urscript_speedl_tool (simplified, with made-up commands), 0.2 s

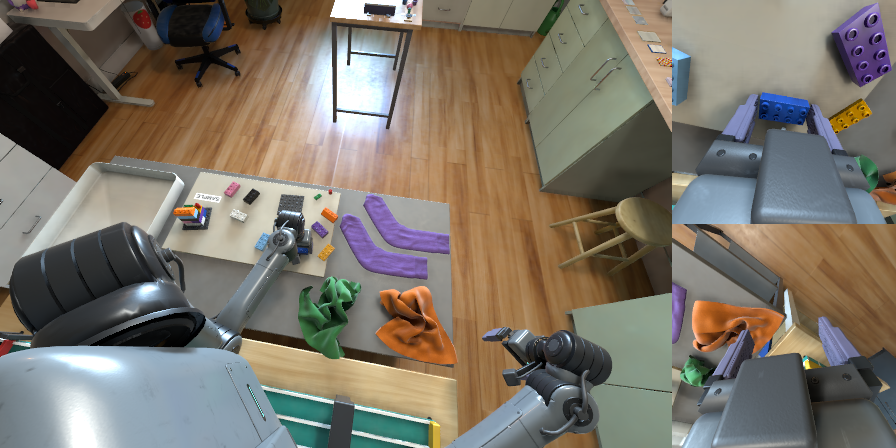R 422 716 -11, 0 100 0, 60 0 -80, 94. L -133 880 333, 0 100 0, 100 0 -7, 71. Base. Head 53 64. Camera 910, 0 90 44, 100 0 0

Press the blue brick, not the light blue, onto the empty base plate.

right: speedl(in_tool([0.000, 0.000, 0.000, 0.00, 0.00, 0.00]), a=5)
right: rq_move(0)
left: speedl(in_tool([0.000, 0.000, 0.000, 0.00, 0.00, 0.00]), a=5)
left: rq_move(120)
set_base([0.000, 0.000, 0.00])
set_head([0.00, 0.00])
